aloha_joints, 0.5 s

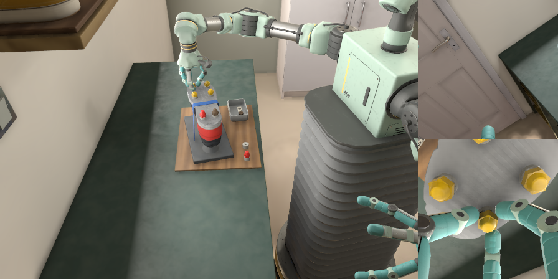R joints 89 50 -75 78 -142 131 150, 554 -381 214, 0 0 -100, 99 17 0, 23, tips 0 -20 145, 20 5 146, -13 13 145. L joints -5 45 69 120 -103 95 -141, 359 477 370, 89 -45 -7, -45 -89 -2, 142, tips 0 82 147, 71 -41 147, -71 -41 147. Torso joints 405. Base. Camera 680 778 927, -11 -75 -65, -98 20 -6
[-0.080, 0.793, 1.196, 2.094, -1.795, 1.651, -2.465, 1.00, 0.000, 0.082, 0.147, 0.071, -0.041, 0.147, -0.071, -0.041, 0.147, 1.551, 0.876, -1.301, 1.363, -2.475, 2.287, 2.616, 0.16, 0.000, -0.020, 0.145, 0.020, 0.005, 0.146, -0.013, 0.013, 0.145, 0.405, 0.000, 0.000, 0.000]

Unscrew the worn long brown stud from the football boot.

[-0.080, 0.793, 1.196, 2.094, -1.795, 1.651, -2.465, 1.00, 0.000, 0.082, 0.147, 0.071, -0.041, 0.147, -0.071, -0.041, 0.147, 1.569, 0.874, -1.310, 1.356, -2.475, 2.300, 2.604, 0.18, 0.000, -0.021, 0.146, 0.019, 0.009, 0.146, -0.018, 0.011, 0.146, 0.405, 0.000, 0.000, 0.000]
